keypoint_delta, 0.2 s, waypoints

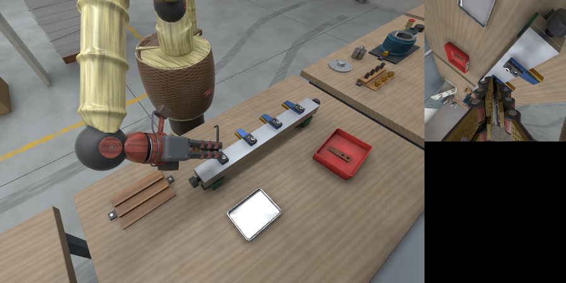R -6 446 308, 69 61 39, -72 57 39, 5. Base. Camera 1501, -2 80 60, 100 3 0

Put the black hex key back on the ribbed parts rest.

R448497493485520493494504499 B500500500
